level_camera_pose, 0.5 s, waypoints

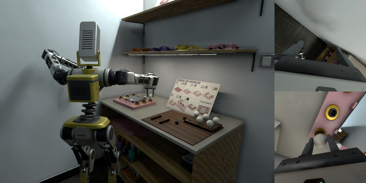R 128 406 1561, 0 100 0, -98 0 18, 44. L -566 325 1504, -30 94 16, 47 0 88, 110. Base. Camera 493, 0 22 97, 100 1 0
R532602640500600500402500518044 L359581626470594516547500588110 B500500500

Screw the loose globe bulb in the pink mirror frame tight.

R532602640500600500401500516036
